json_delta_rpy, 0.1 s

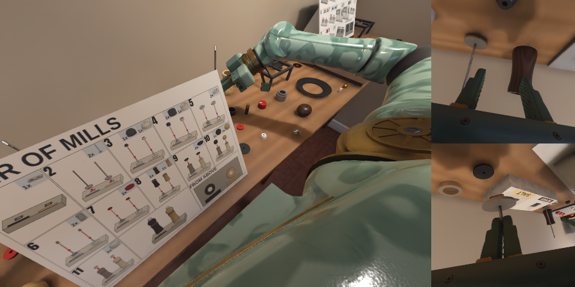R 482 -314 137, 43 64 -64, -82 57 1, 4. L 528 254 93, 75 -14 -64, 18 98 0, 50. Base. Head -39 53. Camera 147 -47 428, 47 -38 -80, -63 -78 0

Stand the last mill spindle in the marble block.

{"right": {"position": {"x": 6.3, "y": 18.3, "z": -1.5}, "rotation": {"roll": 0.0, "pitch": 0.1, "yaw": 3.8}, "grip": 0.00}}
